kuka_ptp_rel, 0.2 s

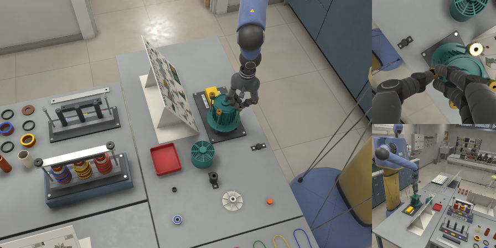R joints 103 51 -126 124 -64 -8 -165, 583 -300 202, 0 0 -100, 81 -58 0, 0, tips 0 -12 175, 15 10 178, -15 8 177. Torso joints 889. Base. Camera 1033 484 1357, -15 -54 -83, -96 27 0

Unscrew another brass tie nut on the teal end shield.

PTP_REL {A1 -0.66, A2 0.42, A3 1.06, A4 -0.04, A5 -0.67, A6 -0.03, A7 11.16}
GRIP(12.3)
SET_thumb({thumb_x 0.0, thumb_y -3.4, thumb_z 0.5})
SET_index({index_x 0.0, index_y 5.2, index_z 0.5})
SET_middle({middle_x 0.0, middle_y 5.1, middle_z 0.4})
